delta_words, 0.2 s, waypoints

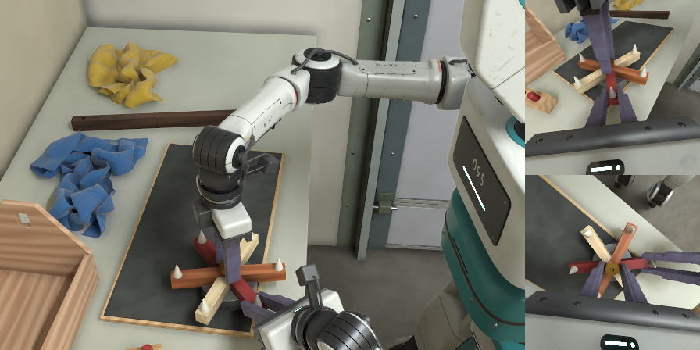R -64 864 725, 1 100 0, 38 0 -93, 38. L -15 884 658, -47 58 67, 82 0 58, 21. Base. Camera 940, 0 67 74, 100 0 0

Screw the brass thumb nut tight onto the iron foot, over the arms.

R ccw 22 L down 1 tipaway 0 close 21 B500500500
